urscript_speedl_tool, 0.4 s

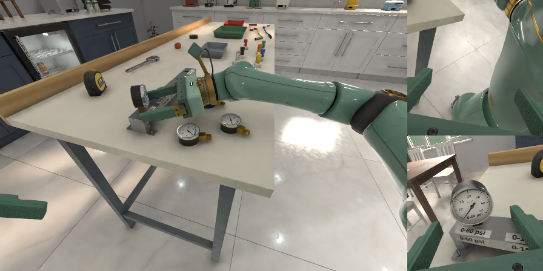R -125 198 335, -97 21 -11, -11 0 99, 90. L -183 176 29, 88 46 11, 24 -24 -94, 110. Camera 253, 0 66 75, 100 0 0

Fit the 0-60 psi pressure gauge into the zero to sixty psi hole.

speedl(in_tool([0.053, 0.001, -0.125, 0.00, 0.00, 0.00]), a=5) # right
rq_move(45) # right
speedl(in_tool([0.000, 0.000, 0.000, 0.00, 0.00, 0.00]), a=5) # left
rq_move(0) # left
